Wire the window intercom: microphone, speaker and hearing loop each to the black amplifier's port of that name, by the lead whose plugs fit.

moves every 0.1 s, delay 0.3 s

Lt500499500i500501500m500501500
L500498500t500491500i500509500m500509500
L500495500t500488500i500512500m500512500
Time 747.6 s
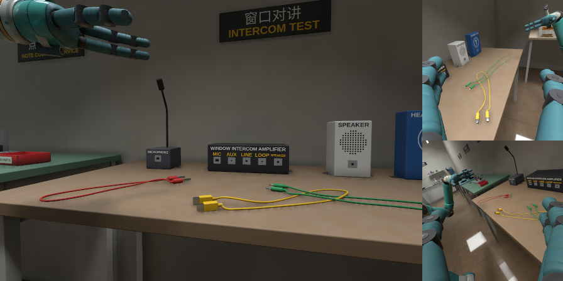C502 R595463285424507564563529572126t500425646i512574647m488574647e617521213 L471462332599508515514514402126t500575645i512426647m488426647e390522291 E529502

L500495500t500489500i500511500m500511500
Lt500492500i500511500m500511500
Lt500494500i500511500m500511500
Lt500494500i500511500m500511500
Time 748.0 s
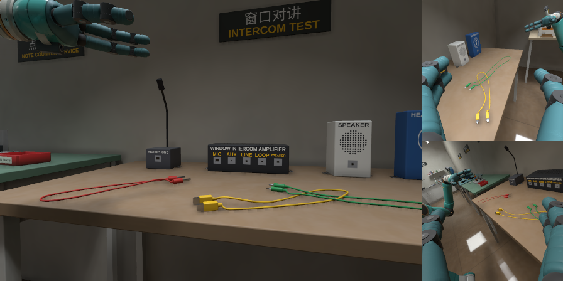C502 R595463285424507564563529572126t500425646i512574647m488574647e617521213 L471461332598508515514514402112t500565646i512436647m488436647e390521291 E529502

Lt500494500i500511500m500511500
R500498500 L500499500t500493500i500511500m500511500
R499491499e504488491 L500492499t500492500i500511500m500511500e504496502
R499481498501500499500e506475483 L499482498501500499500t500492500i500511500m500511500e508488504
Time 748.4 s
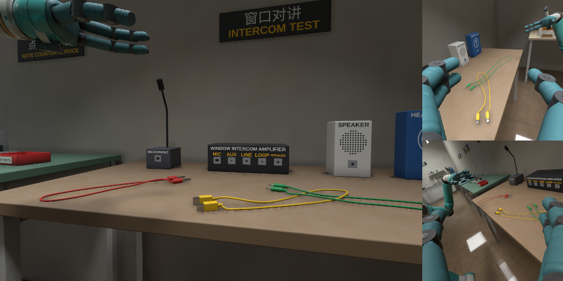C502 R595463285424507564563529572126t500425646i512574647m488574647e617521213 L471461332598508515514514402090t500557646i512449647m488449647e390521292 E529502

R500475498e506468482 L499475498t500491500i500512500m500512500e508482503
R500476499e503469486 L500476500t500491500i500512500m500512500e506479502
R500481501e500472487 L500480501t500491500i500512500m500512500e505480499
R501490502e498478487 L500489502499500501500t500489500i500511500m500511500e504485496
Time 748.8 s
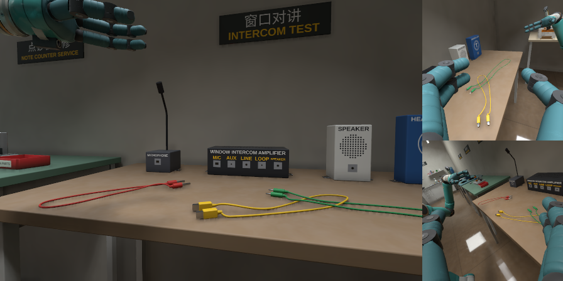C502 R594461284424507564563528572126t500425646i512574647m488574647e618520210 L470460331599507515514515402068t500548646i512462647m488462647e391523292 E529502

R502500502499500501500e499489489 L501499502t500488500i500506500m500506500
R501504501 Lt500487500i500504500m500504500
R500502501 Lt500497499i500502499m500502499
L500498500t500489496i500510497m500510497
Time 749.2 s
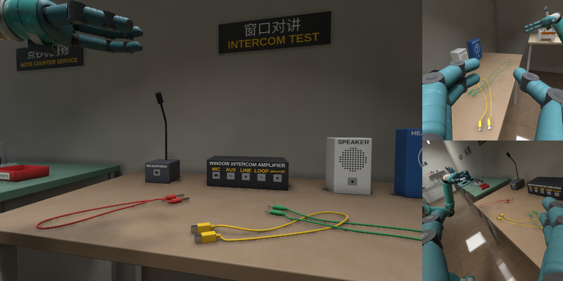C502 R594464283424507564563528572126t500425646i512574647m488574647e618518203 L470463330599507515514514402042t500536646i512476647m488476647e393525291 E529502

L500499500500500500500t500495500i500501500m500501500
Lt500489497i500506498m500506498 B501500501
Lt500481494i500512496m500512496 B508500506
Lt500501501i500496501m500496501 B521501514
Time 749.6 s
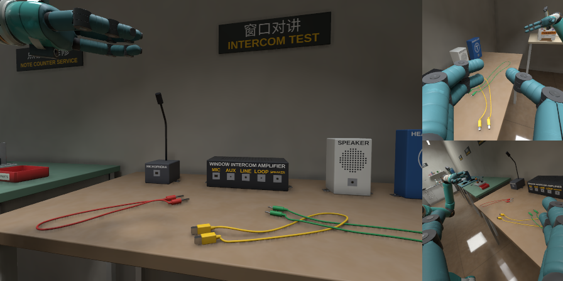C502 R594465284424507564563529572126t500425646i512574647m488574647e618518201 L470464330599508515514514402025t500524644i512482645m488482645e393525290 E529502

B535502524
B547503533
Li500496501m500496501 B555504539
B560504542
